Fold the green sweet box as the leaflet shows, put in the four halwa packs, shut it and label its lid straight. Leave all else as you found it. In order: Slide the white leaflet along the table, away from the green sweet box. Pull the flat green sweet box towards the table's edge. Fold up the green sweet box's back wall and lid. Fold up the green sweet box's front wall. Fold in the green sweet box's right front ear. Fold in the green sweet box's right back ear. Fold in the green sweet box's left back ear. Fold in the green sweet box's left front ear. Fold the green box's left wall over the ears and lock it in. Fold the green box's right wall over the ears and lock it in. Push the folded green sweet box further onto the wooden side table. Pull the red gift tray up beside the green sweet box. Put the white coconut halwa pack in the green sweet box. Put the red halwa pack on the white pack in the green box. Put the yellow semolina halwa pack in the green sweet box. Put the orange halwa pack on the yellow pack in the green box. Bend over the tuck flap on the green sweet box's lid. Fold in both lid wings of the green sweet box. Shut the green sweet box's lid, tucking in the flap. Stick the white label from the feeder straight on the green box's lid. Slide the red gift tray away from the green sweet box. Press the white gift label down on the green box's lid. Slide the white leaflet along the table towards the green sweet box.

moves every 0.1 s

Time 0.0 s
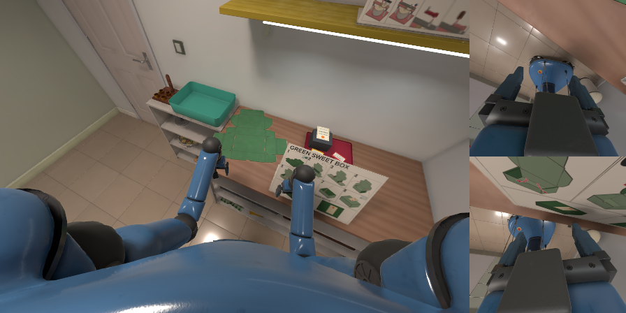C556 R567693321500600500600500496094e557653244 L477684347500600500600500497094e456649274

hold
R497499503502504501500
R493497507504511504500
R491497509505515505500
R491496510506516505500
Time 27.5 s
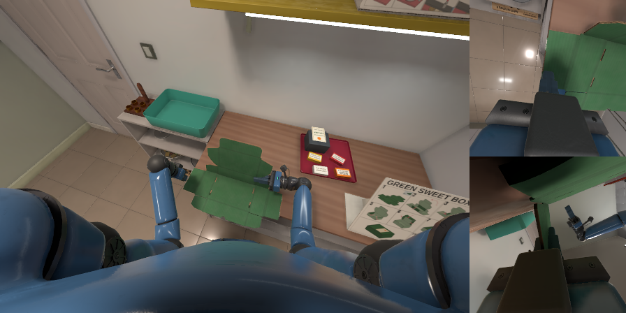C556 R526685342406522525471481406006e559653252 L436687340516597521595491470000e447653254

R502502509483500506500
R502503508484500506500
R503503507485500505500
R502501505491500503500
hold
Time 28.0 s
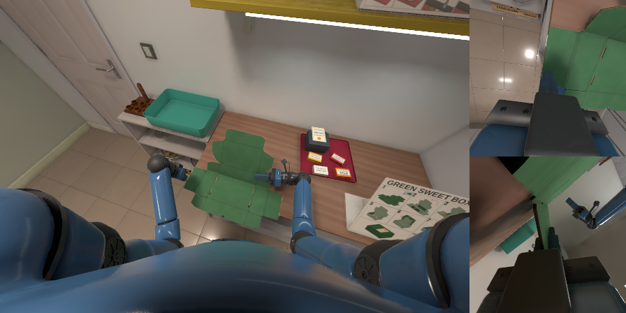C556 R527686346404520519474453416006e562651261 L436687340516597521595491470000e447653254

hold
hold
R500500499
hold
R500500499
hold
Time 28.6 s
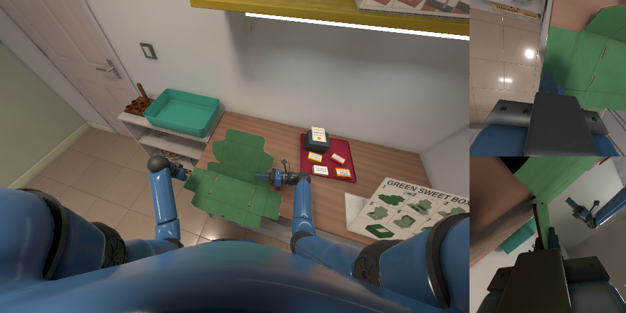C556 R527686346404520519474453416006e562652261 L436687340516597521595491470000e447653254

hold
hold
R500500500500500500516
hold
hold
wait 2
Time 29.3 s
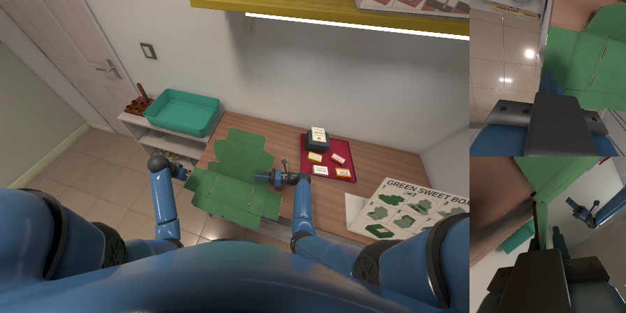C556 R527686346404520519474453416022e562652261 L436687340516597521595491470000e447653254

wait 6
R500499500
hold
hold
hold
R517500495498499498500
R534500489497498497500
R540500488497498496500
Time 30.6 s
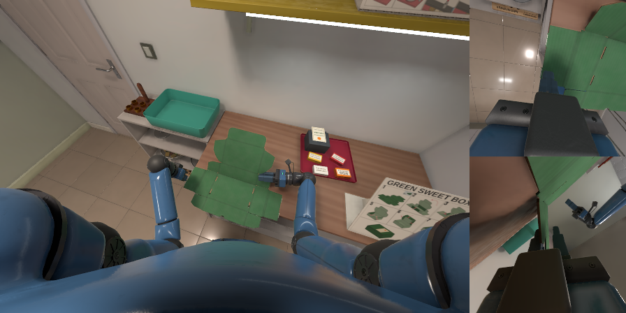C556 R535686344404522517474452416022e564651261 L436687340516597521595491470000e448653254

R540500488497497496500
R540500488498497496500
R537501488498497497500
R522500493498498498500
R507499498
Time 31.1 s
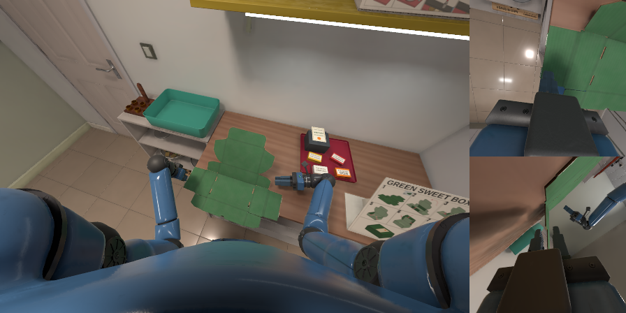C556 R553686338405529512474450417022e569650265 L436687340516597521595491470000e447653254

hold
hold
R500498500 L500498500
R500492500e500492500 L500491500e500492500
R500484500e500483499 L500483500e500483500
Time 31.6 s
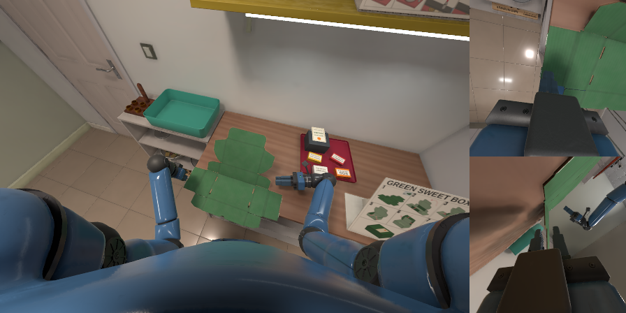C556 R554686338405529512474450417022e569650264 L436687340516597521595491470000e447653254

R500477499e499479499 L500477500e500479500
R500475499e499480498 L500475499e500479501
R500476499e499480499 L500476499e500480501
R500479500e500480500 L500479500e500480500
R500481500e500480500 L500481500e500480500
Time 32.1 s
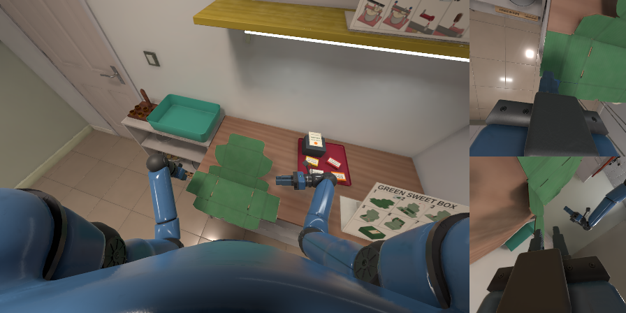C556 R554684338405529512474450417022e569650264 L436685340516597521595491470000e447653255

R500485500e500480501 L500485500e500480499
R500492500e501485501 L500493500e501485498
hold
hold
L500499500
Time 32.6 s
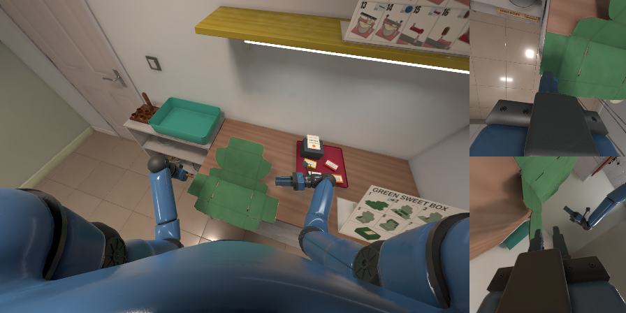C556 R554686338405529512474450417022e569650265 L436688340516597521595491470000e447653254

hold
hold
B498504496
B495511489
B491521479
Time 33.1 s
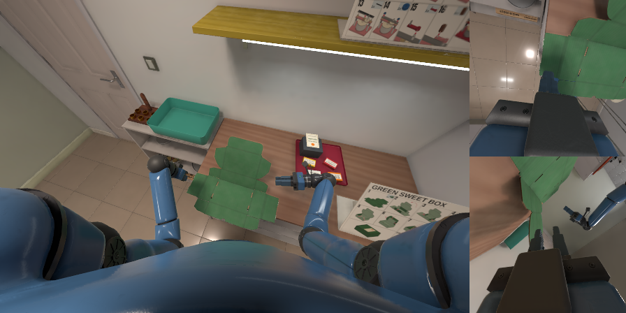C556 R553687338405529512475450417022e568650265 L435687340515597521595491470000e447653253

B487530471
B484536465
B482540462
B482542460
B482541460
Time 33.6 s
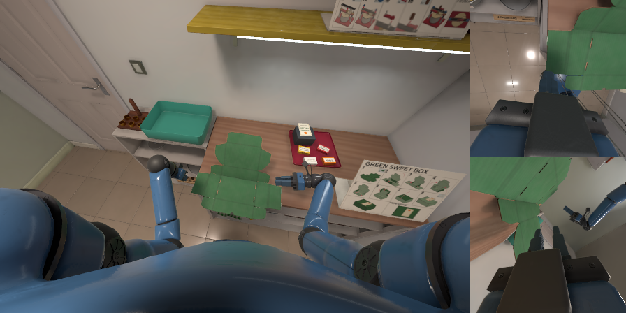C556 R554686338405529512474450417022e571650268 L436687340516596521595491470000e450653255

B484537462
B486532467
B489525475
B493516484
B497507492
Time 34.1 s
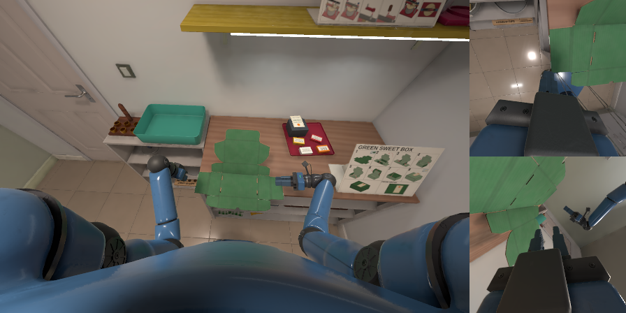C556 R554686338405529512474450417022e571650266 L436688340516596521595491470000e449653255

hold
hold
hold
hold
hold
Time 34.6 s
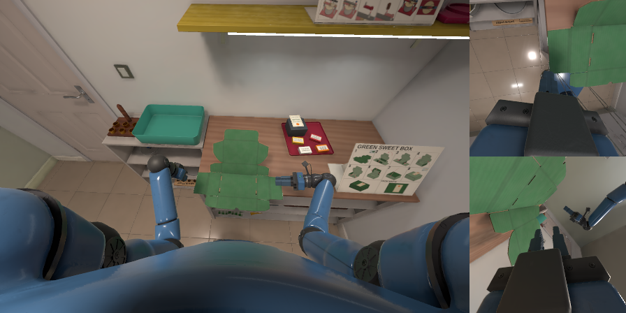C556 R553686338405529512474450417022e568650264 L435687340516597521595491470000e447653254

R492504492505495496478 L503502499500499500540 B500500500
R488509486510490492500 L510504500499499501540
R488511484511489491500 L513504502498499501540
R489512484511489491500 L513504502499499501540
R488512484511488491500 L512504501499499501540
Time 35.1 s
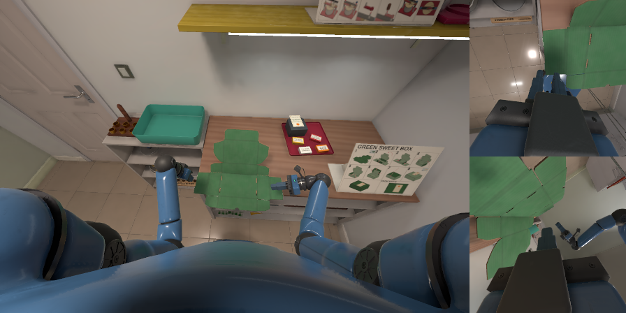C556 R548692330409541501485469406000e565651260 L441690340514597519596492472028e448653253

R488511484511488491500 L511504500499498500540
R487511483510488491500 L511504501499498500540
R487511484511488491500 L512504501499499501540
R488511485511489491500 L512504501499499501530
R489511485511489491500 L512504501
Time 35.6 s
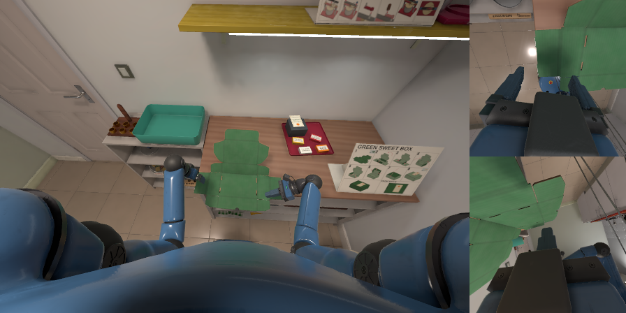C556 R541698322418557492503491400000e561653253 L448692341512598517596493475094e449653254

R489511485511488491500 L512504501499499500500
R489511485511488492500 L512504501498499501500
R490510486511489492500 L512504501498498501500
R491509488511489492500 L512505500
R492508489511488493500 L512505500499499500500
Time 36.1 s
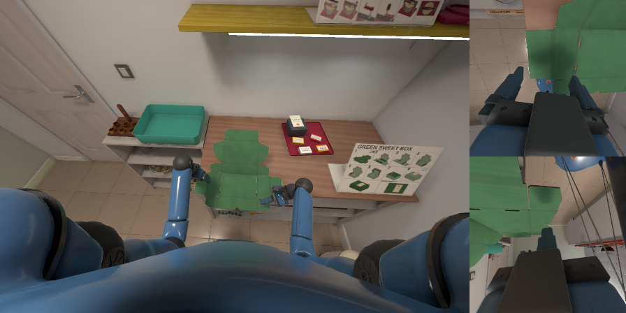C556 R535704314431571489526511404000e557653244 L455695342511598515597493477094e449653255

R493507490511487494500 L512504501499499501500
R493507491511487494500 L512504501499499501500
R493507490511487494500 L512504501499498500500
R494507490512488494500 L512504501499498500500
R494507491512488493500 L512504501499499501500
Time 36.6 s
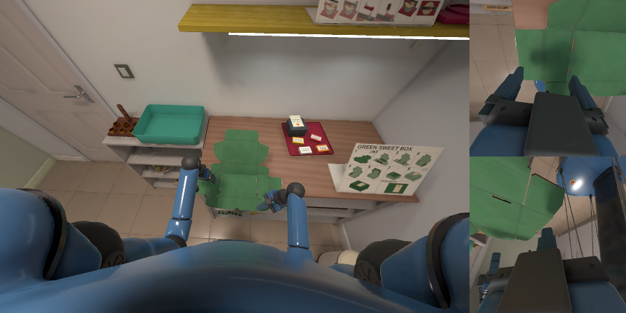C556 R532708308442581491550526418000e556653236 L461697342509599513598494480094e450653256

R493507491511487493500 L511504501499499501500
R493506491511487494500 L512504501498499501500
R493506491512488494500 L512504501
R494507491512488494500 L512504501499499500500
R494507491511487494500 L512504501499498500500
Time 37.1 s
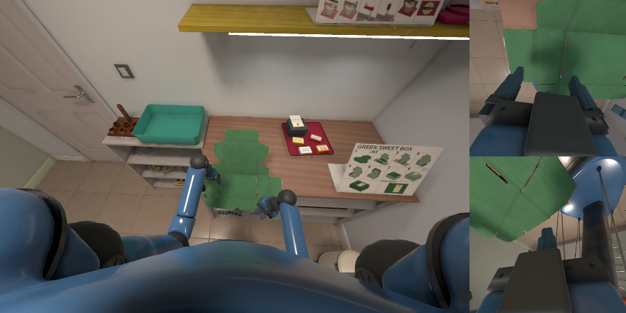C556 R528712303455589497572535440000e557651226 L468700343507599511598495482094e451653259

R493506491511488493500 L512504500499498501500
R493506492512488493500 L512504501499499501500
R493506492512487494500 L512504501499499500500
R493506492511487494500 L512504501499499500500
R493506492511488494500 L512504501498499501500
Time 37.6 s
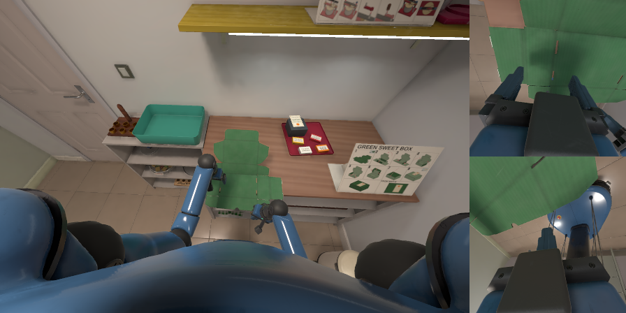C556 R524716299465593508588535467000e563649218 L475702344505600508599496485094e452652261

R493506494512488494500 L512504501498498501500
R494506496512487494500 L512504501
R495505499511488494500 L511505501499499501500
R495505502511488494500 L512504501499499501500
R495506504512487494500 L512504501499499500500
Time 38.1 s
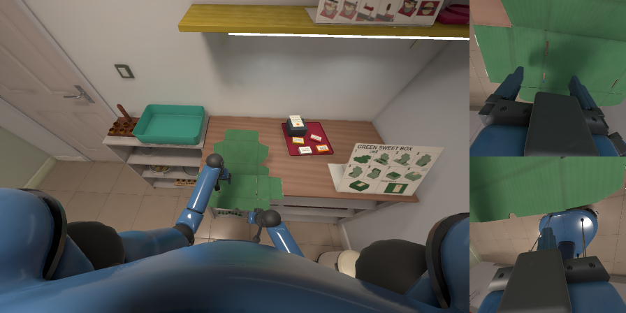C556 R521719298473594522596528497000e570647215 L481705345504600506599497488094e454652265

R495506504512487494500 L512504501499498500500
R495505504512488494500 L512504501499498501500
R495505504512488494500 L511504501498499501500
R494505504512488494500 L512504500498499500500
R494505504512488494500 L512504500499499500500
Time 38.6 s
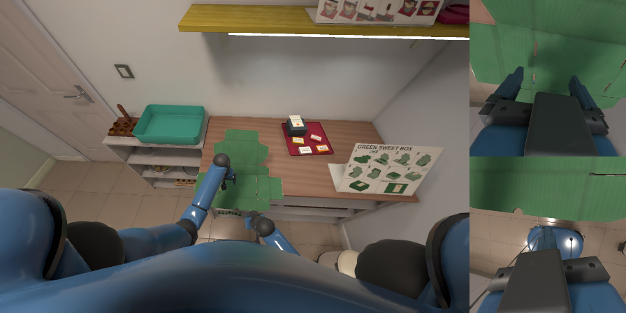C556 R518722301477590538596514526000e577647216 L488707345502600503600498491094e457651269

R494505504511487494500 L512504501499499501500
R494505503511487494500 L512504501499499501500
R494504504512488494500 L512504501499498501500
R494504504512488494500 L512504501
R494504503512488494500 L512504501499499500500
